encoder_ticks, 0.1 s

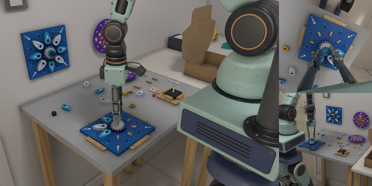R joints -2 39 13 127 -28 17 -1, 394 87 79, 0 0 -100, -64 77 0, 28. Torso joints 429. Camera -173 578 562, 60 -64 -48, -72 -70 2
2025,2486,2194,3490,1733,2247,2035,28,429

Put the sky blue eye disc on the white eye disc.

2021,2491,2188,3489,1734,2242,2040,21,429
